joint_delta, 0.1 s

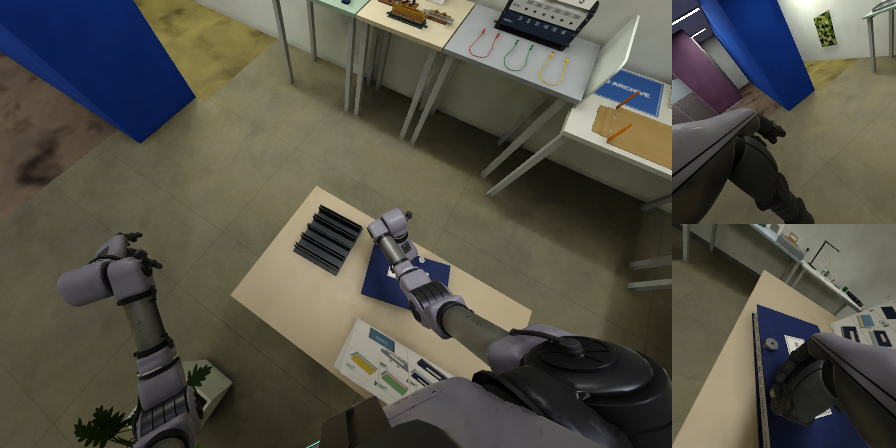R joints 13 4 52 -8 -100 163, 321 -368 831, 1 -1 -100, -96 -28 -1, 17, tips 14 30 124, 22 63 125, 5 61 125, -12 43 56, -28 40 51. L joints 14 23 96 10 -68 27, 576 431 1112, 14 -6 -99, -92 -39 -11, 96, tips 15 12 123, 26 -105 124, 5 -106 125, -16 -106 122, -40 -102 103. Torso joints 679. Base. Camera 212 -21 1766, 34 -14 -93, -37 -93 0

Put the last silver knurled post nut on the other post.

R508504489522496522485t502517495i500493497m500492497r500500500l500499501 L500501500501499500500t500500500i500500500m500500500 B500500500
